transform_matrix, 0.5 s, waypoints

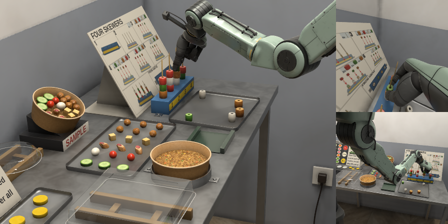R 849 39 116, 36 23 -91, 53 -85 -1, 5, tips 20 38 148, 21 72 150, 8 54 76, -13 52 67. Base. Camera -542 1154 672, 73 -56 -38, -62 -79 -2
matrix: 0.770 0.529 0.356 0.849 0.477 -0.849 0.228 0.039 0.423 -0.006 -0.906 0.116; gripper: 0.005; thumb: 0.020 0.038 0.148; index: 0.021 0.072 0.150; middle: 0.008 0.054 0.076; ring: -0.013 0.052 0.067
base: 0.000 0.000 0.000

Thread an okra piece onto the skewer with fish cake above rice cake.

gripper: 0.014; thumb: 0.020 0.032 0.148; index: 0.021 0.080 0.150; middle: 0.008 0.053 0.077; ring: -0.013 0.051 0.069
